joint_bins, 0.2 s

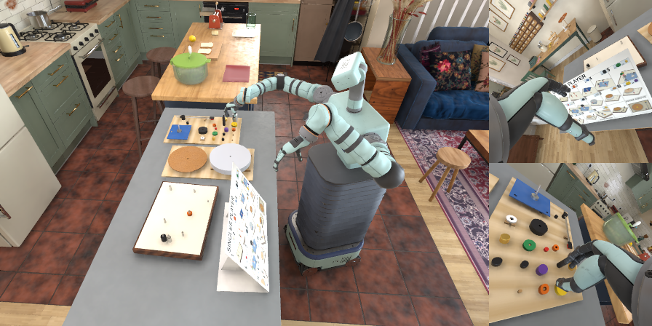R joints 61 75 -43 100 87 -116 125, 559 -414 109, 2 -1 -100, 60 -80 2, 30, tips 13 18 105, 20 61 105, 6 61 105. L joints 114 89 -62 99 129 -118 87, 494 329 393, 0 0 -100, -98 -20 0, 81, tips 13 10 103, 18 -89 104, 3 -90 105. Torso joints 211. Base. Camera 818 1034 1089, -17 -72 -68, -97 22 1

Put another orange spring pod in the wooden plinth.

128 127 128 127 128 128 127 96 128 128 128 128 128 128 128 128 128 128 127 128 127 128 128 128 255 128 128 128 128 128 128 128 128 128 128 122 126 122
